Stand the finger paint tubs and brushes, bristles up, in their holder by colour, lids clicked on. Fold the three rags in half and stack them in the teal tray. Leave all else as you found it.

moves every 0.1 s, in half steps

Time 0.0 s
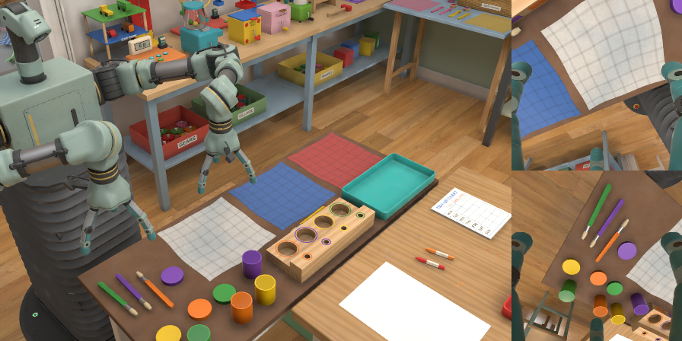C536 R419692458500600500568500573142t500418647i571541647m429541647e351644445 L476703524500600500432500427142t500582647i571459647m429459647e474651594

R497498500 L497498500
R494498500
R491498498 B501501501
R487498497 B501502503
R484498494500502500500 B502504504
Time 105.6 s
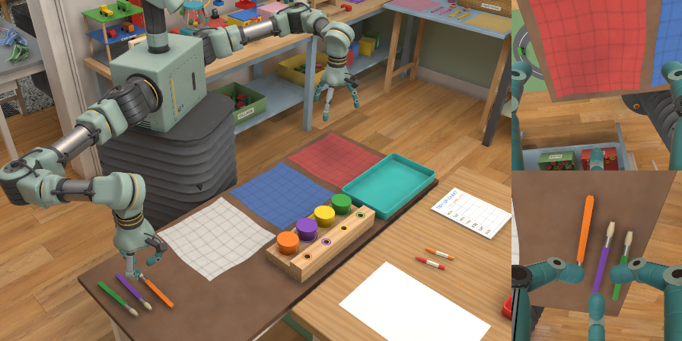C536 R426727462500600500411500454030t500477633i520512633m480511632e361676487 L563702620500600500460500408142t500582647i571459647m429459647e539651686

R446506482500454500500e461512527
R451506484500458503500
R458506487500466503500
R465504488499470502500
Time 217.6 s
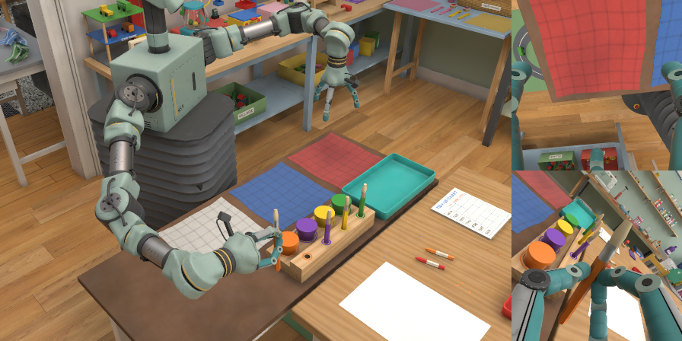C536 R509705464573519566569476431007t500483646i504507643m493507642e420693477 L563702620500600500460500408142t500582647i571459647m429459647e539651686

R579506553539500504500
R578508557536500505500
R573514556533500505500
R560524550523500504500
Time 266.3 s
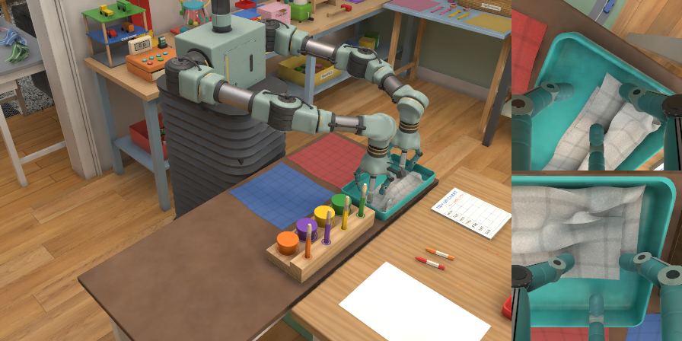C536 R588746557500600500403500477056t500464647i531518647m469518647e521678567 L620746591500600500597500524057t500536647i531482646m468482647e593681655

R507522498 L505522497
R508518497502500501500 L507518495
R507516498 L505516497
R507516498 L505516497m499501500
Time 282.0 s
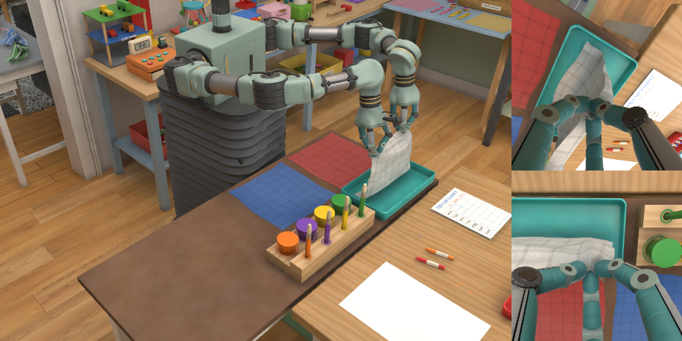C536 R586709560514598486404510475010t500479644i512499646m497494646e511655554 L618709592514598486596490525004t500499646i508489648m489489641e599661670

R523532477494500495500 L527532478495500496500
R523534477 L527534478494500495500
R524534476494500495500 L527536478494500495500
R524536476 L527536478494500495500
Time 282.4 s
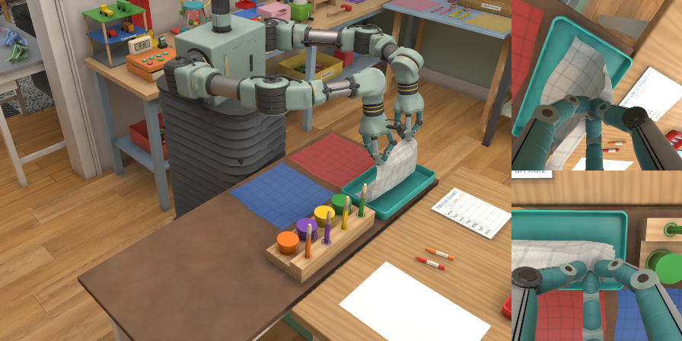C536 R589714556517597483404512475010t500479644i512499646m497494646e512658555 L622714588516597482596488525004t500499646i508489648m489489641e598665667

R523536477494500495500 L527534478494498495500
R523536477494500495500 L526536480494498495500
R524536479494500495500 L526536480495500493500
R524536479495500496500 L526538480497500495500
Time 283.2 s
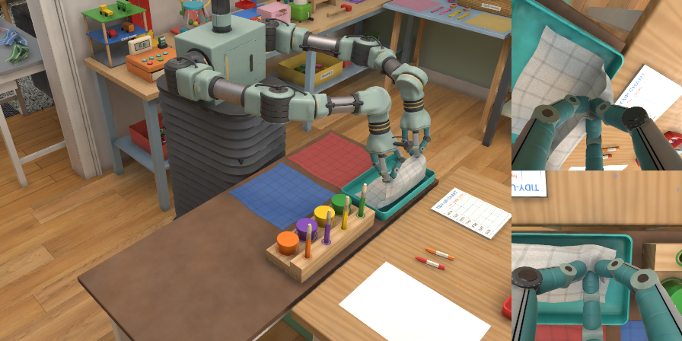C536 R595725549521595478405515474010t500479644i512499646m497494646e515667558 L628725581521595478596485525004t500499646i508489648m489489641e596673661

L514522493
R507512495
Li472523477
hold
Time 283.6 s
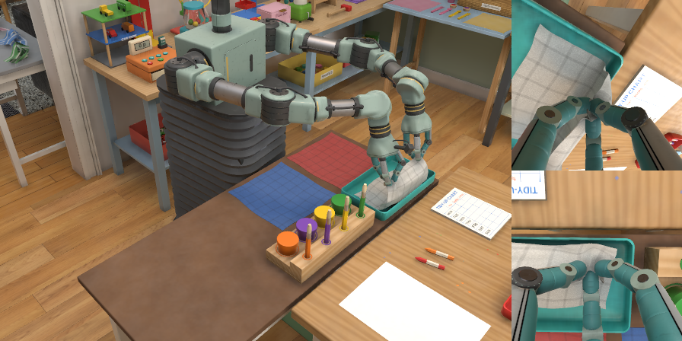C536 R597727548522595478405516474010t500479644i512500646m497494646e516668558 L630727580521595478595485526003t500499646i506490647m489489641e595675660

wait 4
R498508506502502504500 L499508507502500501500
R492514512505502507500 L494514513505500504500
R488520516508500509500 L490520518508500507500
R486522517509500508500 L489522519508500509500
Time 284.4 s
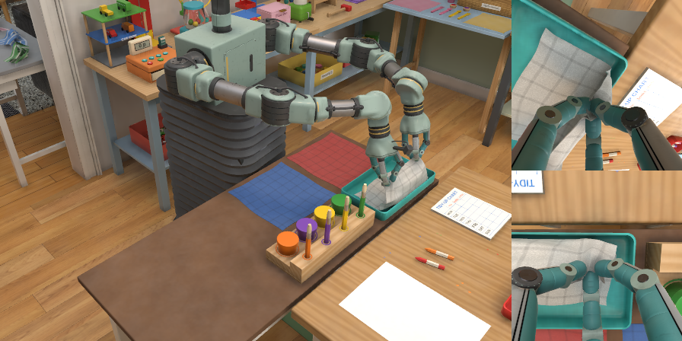C536 R595729550519596480404514475010t500479644i512500646m497494646e516669558 L628729582520596480596486525003t500499646i506490648m489489641e596675661

R484526518509500508500 L487526518509500511500
R484528518511500509500 L489528519511500509500
R487530518509500511500 L490530518511500509500
R488532516509500511500 L490530518511500509500
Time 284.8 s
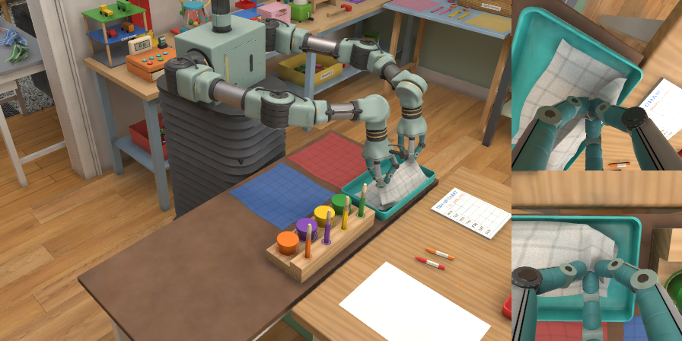C536 R592732553516598485404511475010t500479644i512499646m497494646e516671558 L626732584515598484596489525003t500499646i506490648m489489641e596676661

R488532516508500509500 L491532516509500508500
R490532515508500509500 L490534515509500508500
R489532512508500509500 L491534513509500508500
R491534511509500508500 L492534512508500509500
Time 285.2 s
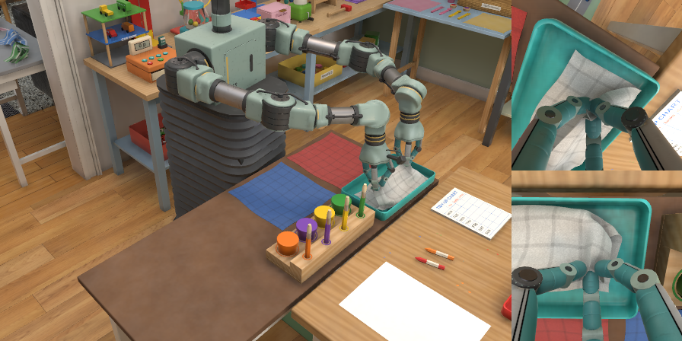C536 R590738556510599490403507475010t500479644i512500646m497494646e516673559 L623738587510599490597493524003t500499646i506490648m489489641e595678660

R492534509509500508500 L496532510508500509500
R495532509509500508500 L496532510509500508500
R495530509508500509500 L496532507509500508500
R496530507506500508500 L496532507508500507500
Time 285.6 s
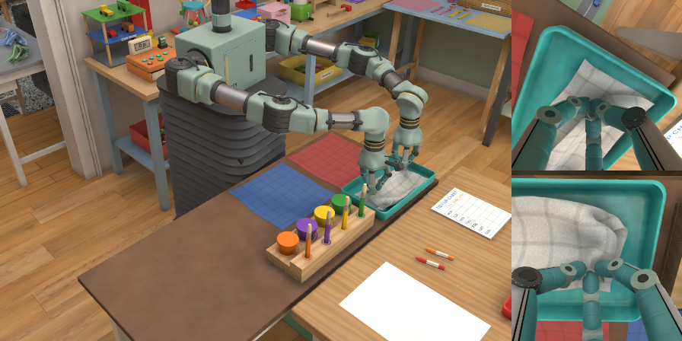C536 R588743558506600495403504476010t500479644i511499646m497494646e517676560 L622743589505600495597496524003t500499646i506490648m489489641e594680658

R495528506505500507500 L498528506506500505500
R497524503506502505500 L499524507506500505500
R500518503 L502516504
R502510501
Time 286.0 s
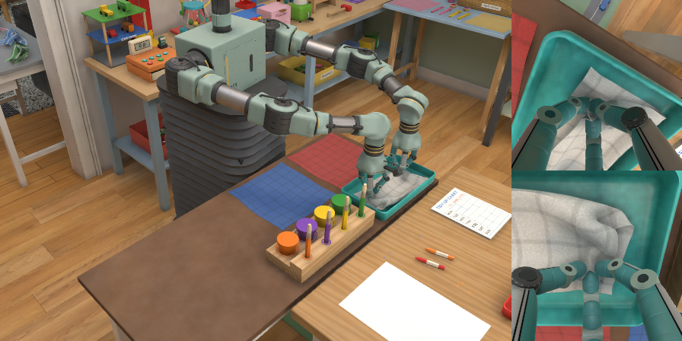C536 R587746559502600498403502476010t500479644i511499646m497494646e518679562 L621746590502600498597499524003t500499646i506490648m489489641e593681655

hold
hold
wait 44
R501508498 L502506501
R501512498500498503500 L502510501502500501500
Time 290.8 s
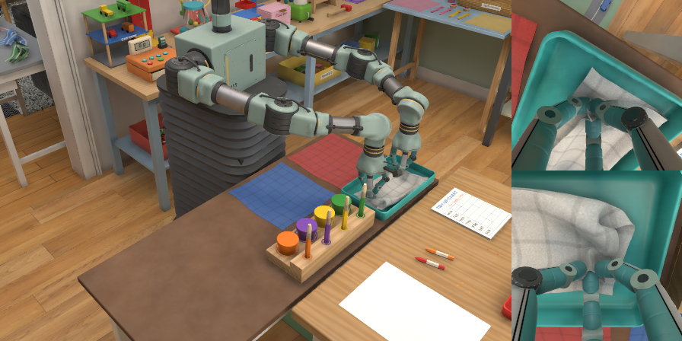C536 R587747559502600498403502477010t500479644i511500646m497494646e518679562 L621747590502600498597499524003t500499646i506490648m489489641e593682655

R501514498502498504500 L502514504503500503500
R501514498 L503514503
L503512503
hold
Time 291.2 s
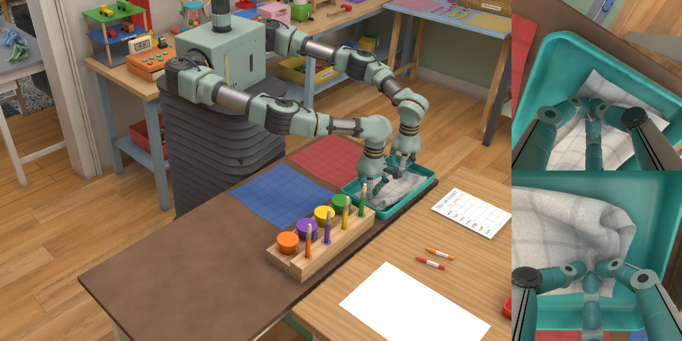C536 R587748559501600499403501476010t500479644i511499646m497494646e519680563 L621748590501600499597499524003t500499646i506490648m489489641e592682654

hold
R501508498t500513494i474492483m525494481 L503508503t500484489i476518480m509510495
R498508499t500504498i489501493m507504493 L503508505t500503497i492509491m500504500
R496508499t500495502i508511500m486516500 L502508507t500525503i512497498m489498505
R494508500t500491503i515515501m478520501 L503508508t500529501i519493499m486496505
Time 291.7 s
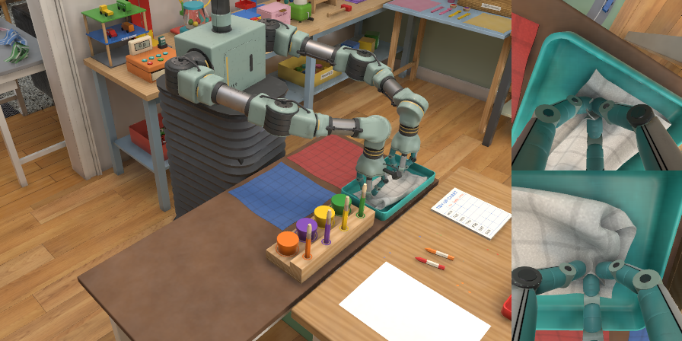C536 R586748559501600499403501476010t500478644i510503644m494498644e518680562 L620748590501600499597499524007t500506645i507491646m486490642e592682655

R494504500t500491503i518514502m477520502 L502506507t500528501i522493500m486494505
R496504502t500492502i517512502m484512501 L500506506t500521499i514495501m492496502
R496506502t500494501i513509501m491506501 L499506504t500513499
R496506502502500501500t500495501i509507501m495503501 L499506504t500503500i501500500
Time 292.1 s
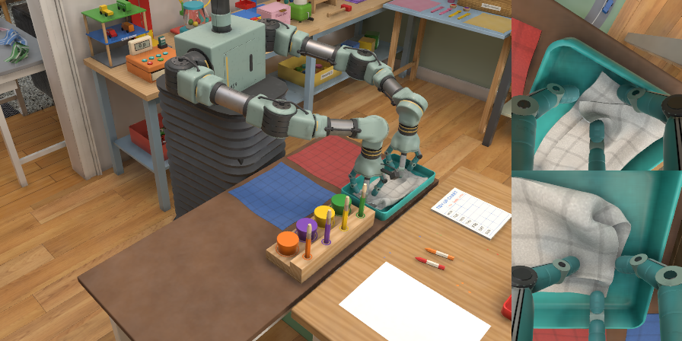C536 R585748559501600499403501476046t500470647i529517646m474515646e517680560 L620748592501600499597499524047t500534645i527485646m475486646e593682656

R496506502t500499500i502501500m497502501 L500506506t500496500i494503499m505503499
R496506502t500506499i494497499m503498499 L499506507t500486497i484509494m515508494
R496506502t500512496i487493496m510494496 L499506507t500480493i476514488m524513488
Rt500515495i482490494m515492494 L499504504t500482494i480512489m521512489
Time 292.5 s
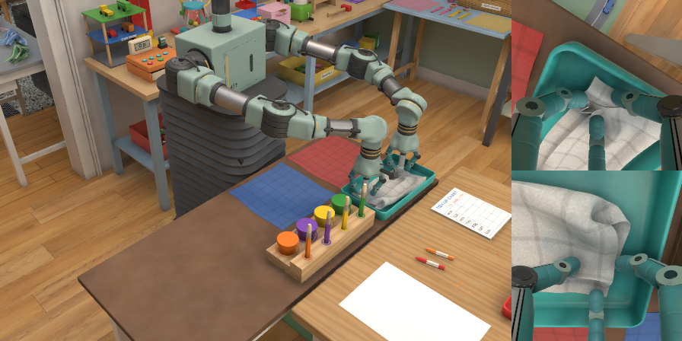C536 R584748559501600499403500476037t500473646i524514645m478512644e516680559 L620749593501600499597499524019t500522642i513493641m487493641e594683658

Rt500496501i502501501m496503502 L499502504t500493499i492504498m508505498
Lt500514507i521486510m479487510
L500502506i524482510m475483510
R504502501t500494502m494503502 Li521486507
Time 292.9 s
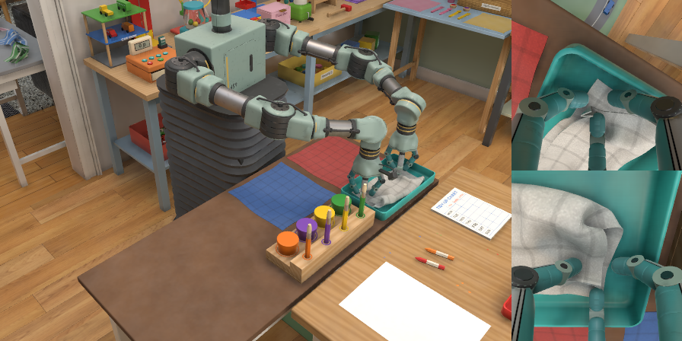C536 R583748559501600499403500476038t500472646i524514646m478512645e515680559 L619748593501600499597499524031t500525646i522487646m482490644e594682659

R504494501t500496501i502501501m494503501 L500496503t500506501i506496501m483489504
R504484501t500496501m494503501 L502488504t500535501i491505496m507504498
R504472501498500499500i502501501m494504501 L500476503t500516501i473516490m529517491
R504464501t500501500i501501500m496502501 L503464503498500499500t500494496i461523485m544526484
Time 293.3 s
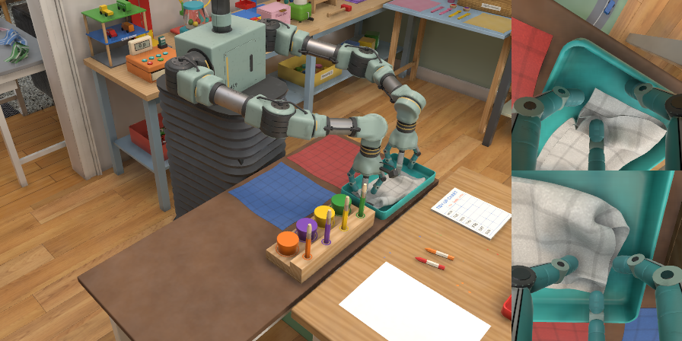C536 R583747559501600500403500476044t500468647i525513646m474515646e515678558 L619747593501600499597500524048t500543648i521488645m475485646e595681659

R503458500497500497500i501502501m500500501 L503456503497498497500t500480494i468519486m536521484
R503452503497500497500i500501500m502499500 L499452502495500496500t500484495i479511490m523512488
R500448506495500496500 L496450505495500496500t500497502i523483504m479484503
R496446507494500495500 L496446507494500495500i523483504m478483503
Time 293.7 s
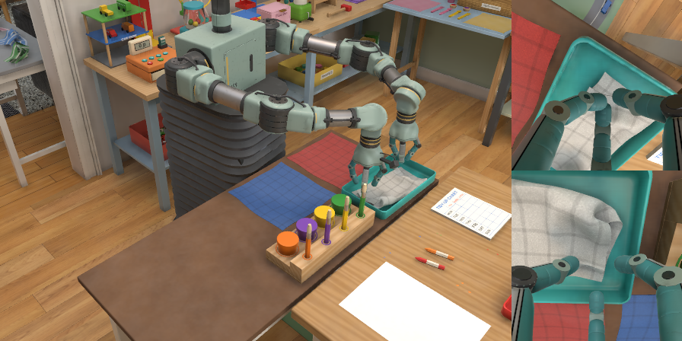C536 R583738560503600497403502476045t500470647i526515647m473515647e514673556 L619738594503600497597498524012t500528643i506504643m493503644e596676663

R495446509492500493500 L494446510494500495500i522484503m479484502
R495448509494500495500 L494448510494500495500i510490501m490490501
R496456507494500495500e477476475 L495458509495500496500
R498466506e479484479 L498468506495500496500
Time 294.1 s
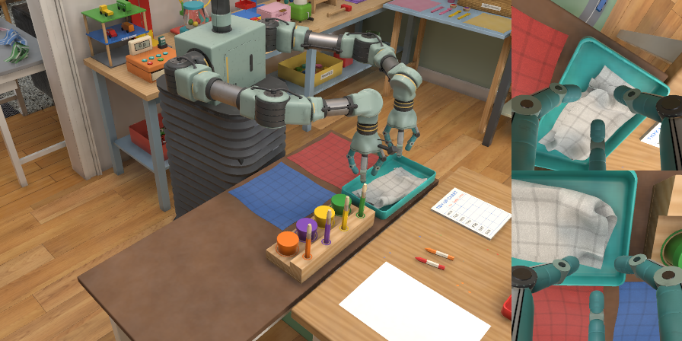C536 R582730561506600494403504476045t500470647i526515647m473515647e511667553 L617730595506600494597495524043t500530647i526487646m474487646e598672668

R499482504 L500482503
L500492500
hold
hold
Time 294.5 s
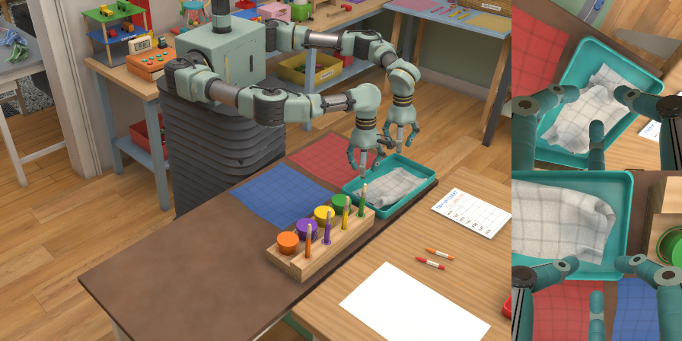C536 R581726562507599492403505476045t500470647i526515647m473515647e511666552 L617726596508599493597494524044t500530647i526485646m474485646e599671669

hold
R506506500501506498500 L503506497499496504500
R507510501504510498500 L502510494499490507500
R510516501507518498500 L501516490498482509500
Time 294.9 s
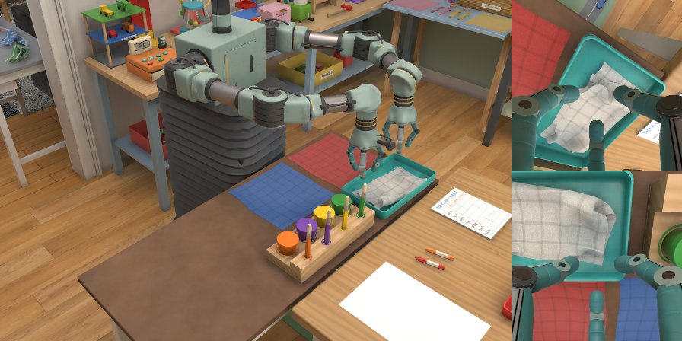C536 R582727562508599493402506479045t500470647i526515647m473515647e511666552 L617727595506600492596497527044t500530647i526485646m474485646e599671669

R513520501511522499500 L499520486499478510500
R514524502513526498500 L499526483499474513500
R516526503514528499500 L499526480498472514500
R514526502513528498500 L500526482498470514500
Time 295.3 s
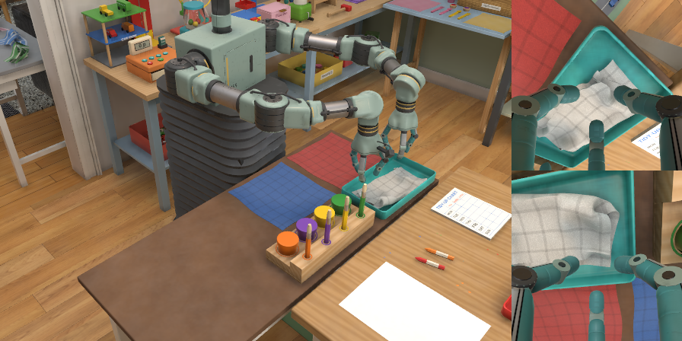C536 R584731562508600500400508495045t500470647i526515647m473515647e511670553 L616730592500600492591504542044t500530647i526485646m474485646e598674665

R513528503514528499500 L499526480497472513500
R513524503513526498500 L500526484499474513500
R513524503513526498500 L499524483498474511500
R513522503513524498500 L499522483498476511500
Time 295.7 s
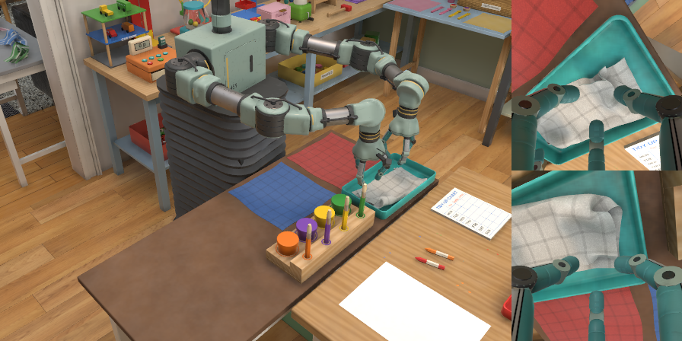C536 R585734563510599506401509511045t500470647i526515647m473515647e512674553 L615734589494599491582510556044t500530647i526485646m474485646e596677661

R511522502511524499500 L500522484498476511500
R511522502511522499500 L500520484498478511500
R511522502510520498500 L501522487499480510500
R510528501507516498500 L501528490499484507500
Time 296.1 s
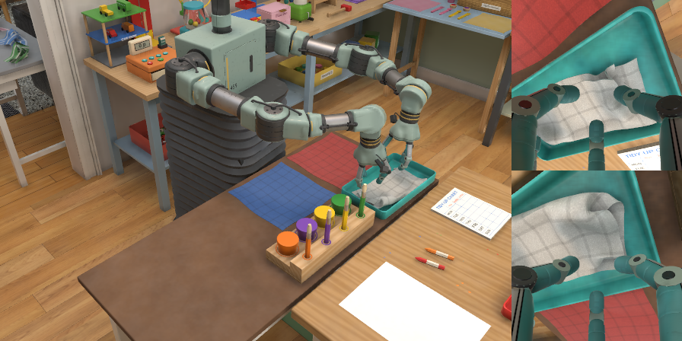C536 R587737563512599511403509523045t500470647i526515647m473515647e512678554 L615737587489599489574516565044t500530647i526485646m474485646e594680658

R507536501504512498500 L499534492499490504500
R507538501 L499538492
R506536502 L501538496
R504532501 L501532498
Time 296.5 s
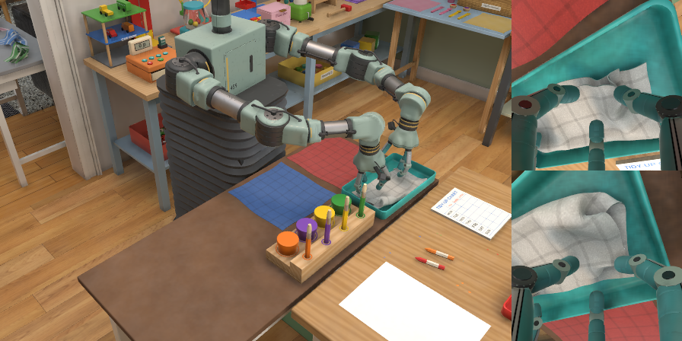C536 R587744564513598512405509529045t500470647i526515647m473515647e512682554 L614744585488599488571517568044t500530647i526485646m474485646e593684657

R504526498 L501526498
R504522498 L501520498
R503518500 L501518498
R503514500 L504514501
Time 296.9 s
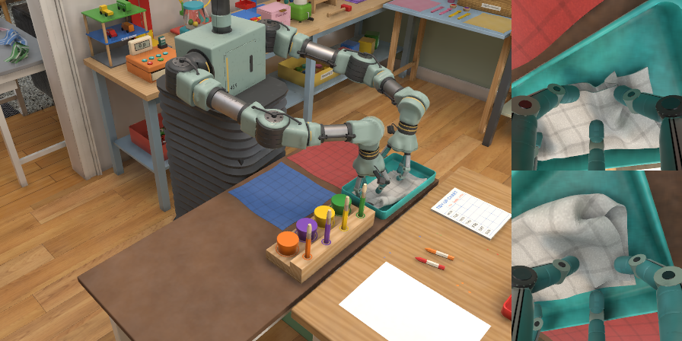C536 R588747563513598512405509529044t500470647i526515646m473515647e512684555 L614746585488599488571517568044t500530647i526485646m474485646e592686656

R501510498 L505510504
R500508497 L508508507
R498508496 L509506508t500501500
R498508493i502501502 L511506509
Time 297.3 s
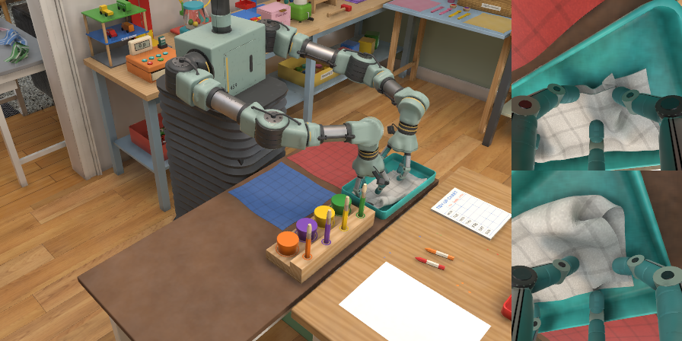C536 R587747563513598512405509528043t500470647i524514645m473515647e511685555 L614747586488599488571517568043t500528646i526485646m474485646e593686657

R498506493 L511506512t500503501
R498506493i504502502 L511506512
R497506495i506503503 L511506512t500504501
R497506495i507504503 L512506511
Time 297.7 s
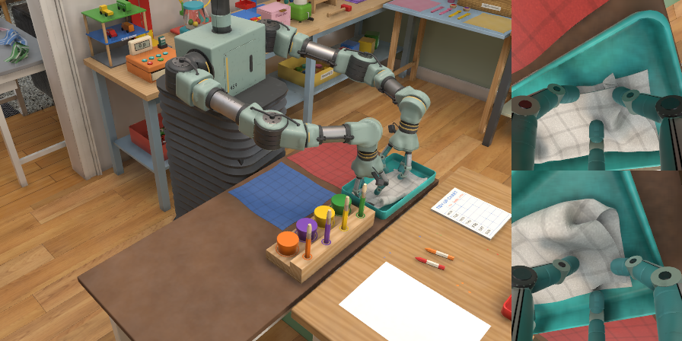C536 R586747562513598512405509528042t500470647i522513646m473515647e511685554 L616747588488599488571517568043t500528646i526485646m474485646e593686658

R497506495 L512506511t500505502
R498506493i508505503 L512506511
R497506492i509505503 L511504512
R498502493i510506503 L509500511t500506502
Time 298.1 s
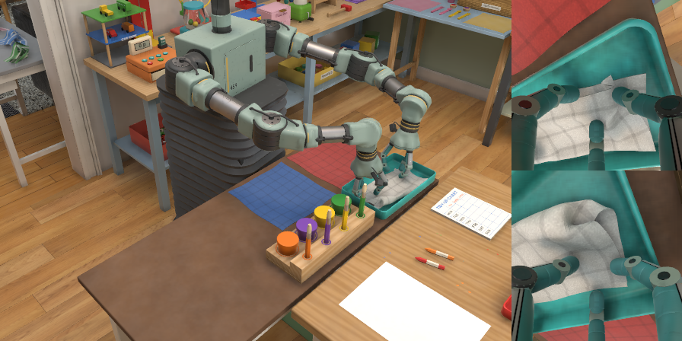C536 R585747562513598512405509528041t500470647i522512646m473515647e510685553 L617747589488599488571517568043t500528646i526485646m474485646e594686659

R498498493 L509496508t500507502
R500490494i511507503 L506490502
R500484494i511507502 L503482500
R501476498 L500474500t500501500
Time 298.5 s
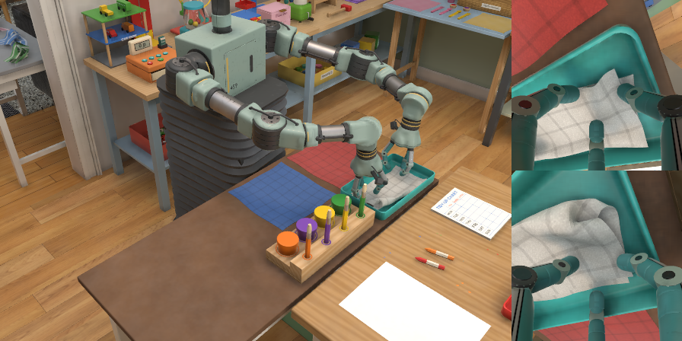C536 R585745561513598512405509528048t500470647i530517649m473515647e509684552 L617745590488599488571517568047t500534648i526485646m474485646e594685660

R502470501499500502500i505503500 L499468502t500497499
R502464504497500503500i502501499 L499466504501498498500t500496499
R502460504495500503500i496498499 L499462507504500495500
R499456504493500505500i493496499 L498458511504500493500
